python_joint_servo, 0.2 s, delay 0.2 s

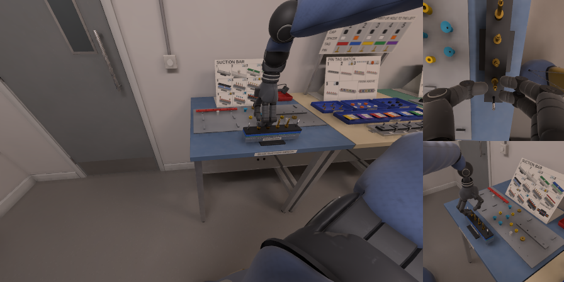R joints -3 129 9 127 -67 32 -20, 516 -498 90, 0 0 -100, -93 38 0, 20, tips 0 -22 158, 15 21 160, -15 21 160. Torso joints 458. Base. Camera 129 -47 428, 69 -36 -63, -47 -88 0
arm.servo_j([-0.056, 2.245, 0.149, 2.225, -1.176, 0.555, -0.346])
arm.gripper.move(0.020)
arm.move_thumb(0.000, -0.022, 0.158)
arm.move_index(0.015, 0.021, 0.160)
arm.move_middle(-0.015, 0.021, 0.160)
torso.move(0.458)
base.move(0.000, 0.000, 0.000)

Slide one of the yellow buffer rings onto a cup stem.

arm.servo_j([-0.048, 2.274, 0.113, 2.121, -1.203, 0.601, -0.528])
arm.gripper.move(0.021)
arm.move_thumb(0.000, -0.022, 0.159)
arm.move_index(0.015, 0.022, 0.160)
arm.move_middle(-0.015, 0.022, 0.160)
